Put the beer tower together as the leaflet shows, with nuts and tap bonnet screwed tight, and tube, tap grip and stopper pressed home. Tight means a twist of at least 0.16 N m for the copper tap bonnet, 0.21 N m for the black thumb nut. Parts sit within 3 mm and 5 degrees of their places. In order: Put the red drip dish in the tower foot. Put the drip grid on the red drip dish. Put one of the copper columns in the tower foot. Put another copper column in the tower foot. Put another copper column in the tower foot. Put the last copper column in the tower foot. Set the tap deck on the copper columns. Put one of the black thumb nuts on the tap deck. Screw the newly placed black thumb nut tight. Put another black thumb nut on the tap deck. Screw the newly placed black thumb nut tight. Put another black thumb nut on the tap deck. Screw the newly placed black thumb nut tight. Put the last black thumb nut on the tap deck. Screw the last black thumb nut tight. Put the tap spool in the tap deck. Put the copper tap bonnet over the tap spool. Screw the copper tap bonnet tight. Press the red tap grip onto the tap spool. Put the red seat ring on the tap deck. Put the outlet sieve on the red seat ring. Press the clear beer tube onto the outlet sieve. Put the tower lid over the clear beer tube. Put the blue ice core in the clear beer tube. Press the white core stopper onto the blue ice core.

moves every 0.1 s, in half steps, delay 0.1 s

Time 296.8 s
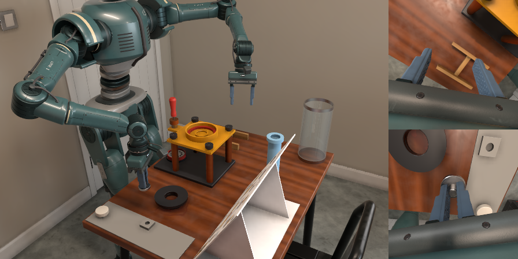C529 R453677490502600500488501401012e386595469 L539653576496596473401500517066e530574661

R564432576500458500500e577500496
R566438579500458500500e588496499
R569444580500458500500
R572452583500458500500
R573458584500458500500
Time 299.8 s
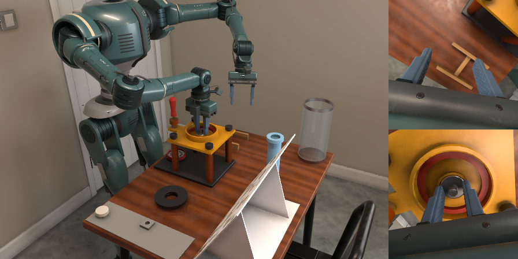C529 R498664543501600500578500438029e445601490 L539653576496596473401500517066e530575661

hold
R500482500 L510492524502496499500
R499462498500504500500 L521484551502490499500
R500440500498520501500 L534474580506474499500
R500432500497540499500 L543468596509456499500e470478571
R503432501499546498500 L547466607513446502500
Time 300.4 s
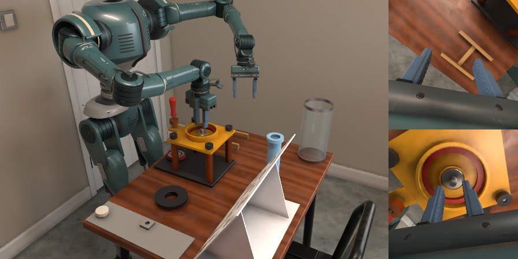C529 R498653543501600499568499427029e446596489 L546648591501597477400501499066e525572673

R502438499500544500483 L550464615515442502500
R500450500500532500500 L548464616515442505500
R498466501500518500500 L546464617515442505500
R498482501500508500500 L546464617513440506500
L545464615513442506500
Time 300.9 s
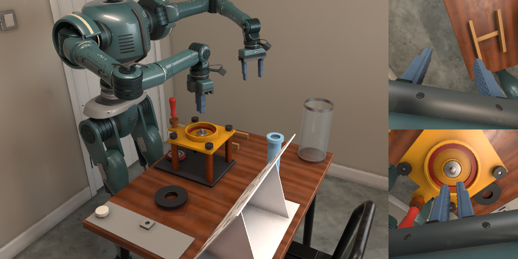C529 R498642543501600499548499412012e446592488 L558638621505599491415500448066e515572689

L542466605511446507500e475494529
L536470592510454508500e483496519
L528478567506466506500e490498511
L518488545505476504500
L509492523504488502500
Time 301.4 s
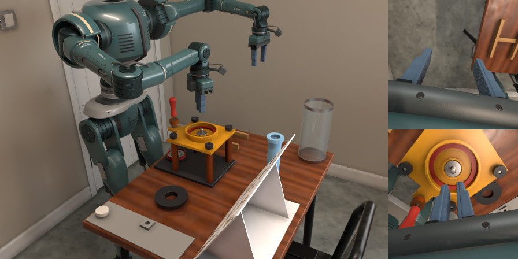C529 R498642543501600499548499412012e446592488 L567632643501600499440500420066e511571694

L502498508503496501500
hold
hold
B500500499
B498500491
B496499476
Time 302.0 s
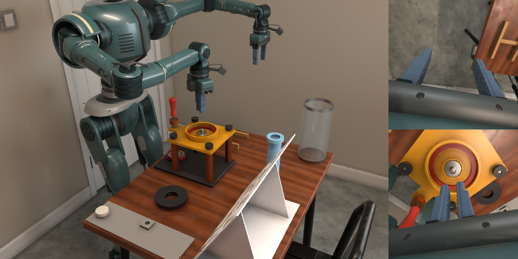C529 R498642543501600499548499412012e446592488 L567631644501600500441500419066e511571694

L499498498 B492499459
B490499445
B488498435
R500500500 B487498430
B487498430
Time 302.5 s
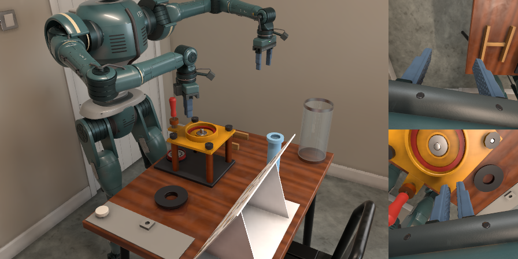C529 R482642531501600499531499405012e418592486 L568631617501600500427500431066e523571674

B488499435
B490499445
B492499458
B495499474
B498500487
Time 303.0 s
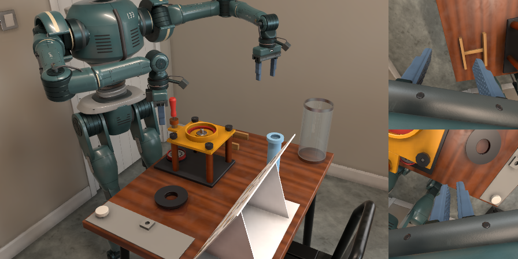C529 R462642521501600499512499401012e393592490 L564631588501600500415501447066e531571655

B500500488
B499499475
B498499457
B497499443
B497498434
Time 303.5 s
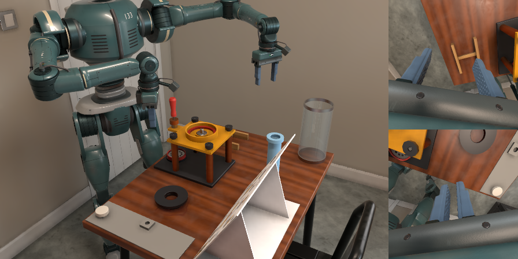C529 R455642517501600499504499400012e384592491 L562631576501600500411500454066e534571647

B496498430
B496498431
B497499437
B498499448
B498499462
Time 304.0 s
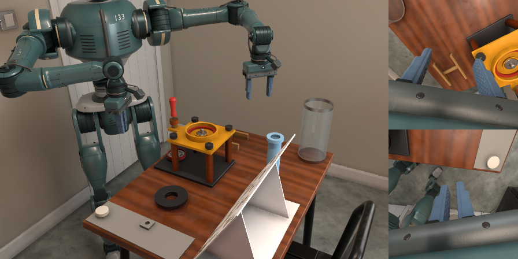C529 R428642508501600499478499403012e352592503 L547631537501600500402501479066e539571610

B499499479
hold
hold
hold
hold
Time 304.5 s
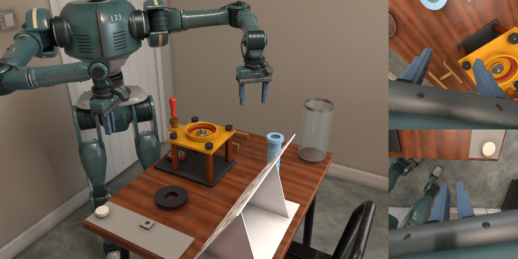C529 R423642507500600499472499404012e348592505 L543631530501600500401500484066e538571606

hold
hold
hold
L524504509500498500500
L550506521497492499500
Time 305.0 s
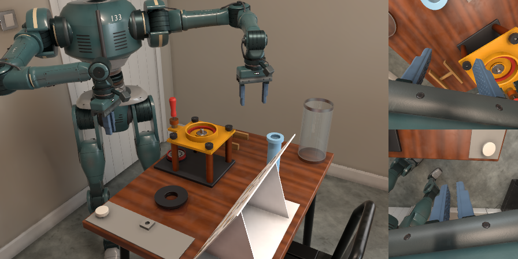C529 R423642507500600499472499404012e348592505 L545631531501600499401501484066e538571606

L578510530495476499500
L596512536489462497500
L608514541488452495500
L614514544487450494500
L617514544489448493500
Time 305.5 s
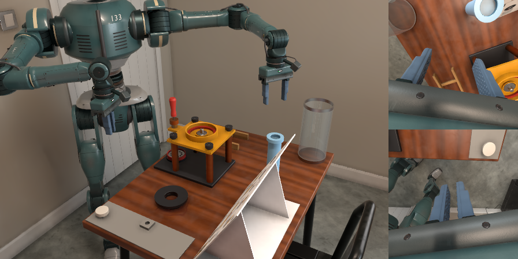C529 R423642507500600499472499404012e348592505 L570635540505600491412500452066e538575615

L617514544489448490500
L617514544489448490500
L614512544491450489500
L609512542493452488500
L596512536494458490500
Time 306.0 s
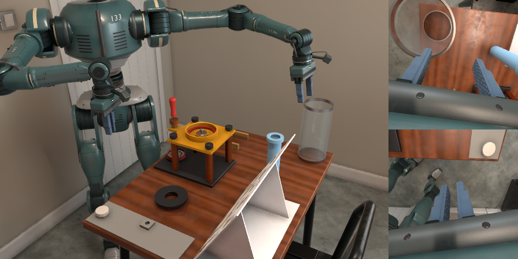C529 R423642507500600499472499404012e348592505 L600638552518598488444500417066e538576613

L568516525495470491500e499496468
L540518513496480493500e499498475
L516512504e499500487
L504504500e500500496
L499498498502500499500
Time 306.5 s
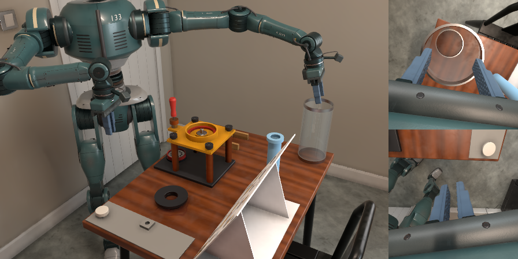C529 R423642507500600499472499404012e348592505 L610641556524596488458499409066e539575608

hold
L499500498500500500500
hold
L500504500
L500518500
